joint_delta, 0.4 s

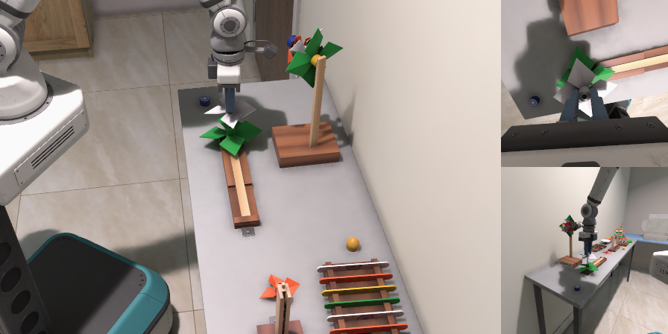R joints 53 33 120 0 27 7, 331 -365 128, 0 0 -100, -87 -49 0, 18. Torso joints 540. Base. Camera -632 -935 1037, 63 34 -70, 48 -88 0

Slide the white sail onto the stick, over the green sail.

R500514498500488500496 B500500500
